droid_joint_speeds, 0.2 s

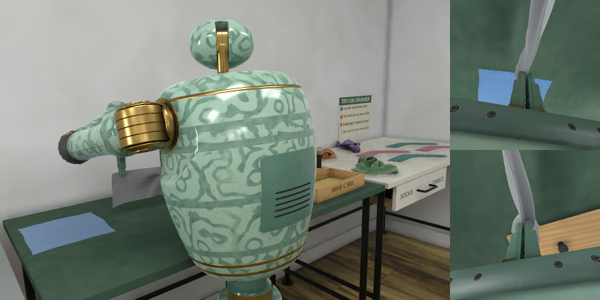R joints 87 17 -73 79 119 -124 15, 552 -79 165, 1 1 -100, 100 -6 1, 2. L joints 83 14 -64 74 118 -134 9, 567 87 169, 1 0 -100, -100 6 -1, 2. Torso joints 301. Base. Camera -649 601 466, 76 -62 -18, -64 -77 -3

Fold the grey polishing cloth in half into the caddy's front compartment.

[0.14, 0.18, -0.11, 0.48, 0.31, -0.07, 0.33, 1.00, 0.12, 0.24, -0.20, 0.58, 0.40, -0.03, 0.51, 1.00, 0.000, 0.000, 0.000, 0.00]
